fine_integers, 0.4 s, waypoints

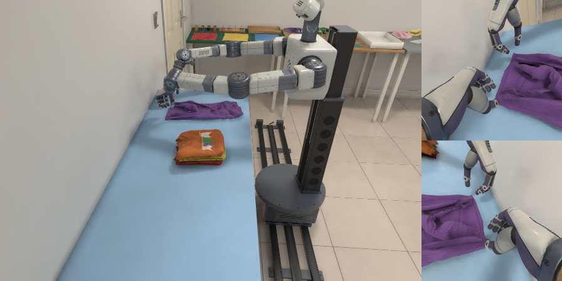R 736 -124 80, -7 8 -99, 75 67 0, 26, tips 15 27 124, 21 67 125, 4 67 125, -12 68 122, -27 70 109. L 749 40 79, -8 -7 -99, -66 75 0, 26, tips 15 -27 124, 21 -67 125, 4 -67 125, -13 -68 121, -27 -70 109. Base. Camera 552 1505 816, -2 -84 -55, -100 1 1
73592,-12385,8008,-12444,-27790,-664,2578,1467,2657,12429,2110,6737,12521,372,6732,12516,-1244,6754,12172,-2726,6951,10943,74878,4042,7909,10681,-28471,566,2565,1468,-2652,12437,2109,-6738,12523,406,-6697,12543,-1251,-6757,12149,-2747,-6973,10893,0,0,0

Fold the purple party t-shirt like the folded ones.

72274,-11153,3817,-10763,-29105,-1184,2558,1467,2557,12429,2110,6837,12521,372,6832,12516,-1244,6854,12172,-2726,7052,10943,73591,2500,3663,9486,-29515,1263,2624,1468,-2552,12437,2109,-6838,12523,406,-6797,12543,-1251,-6857,12149,-2744,-6992,10894,-1,-1,-3
